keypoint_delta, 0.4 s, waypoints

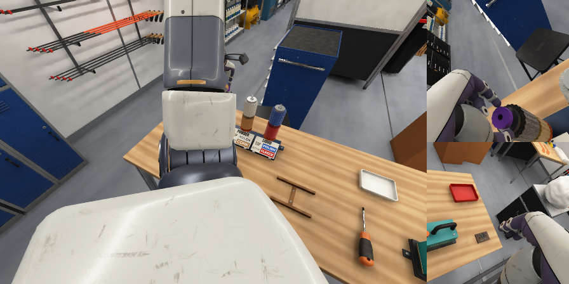R 576 193 -100, 0 100 0, 98 0 19, 96, tips 15 -12 123, 21 106 124, 4 106 125, -13 107 122, -28 104 102. L 58 407 665, 0 100 0, -45 -1 -89, 23, tips 15 -21 125, 15 -73 126, 6 -44 74, -10 -40 66, -22 -39 59. Base. Head 79 49. Camera 648, 0 76 65, 100 0 0

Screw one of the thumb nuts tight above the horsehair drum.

R500500500 L500502501509499520492499480t500491499i501510499m500500501r500500499l500500500 B500500500 E499500
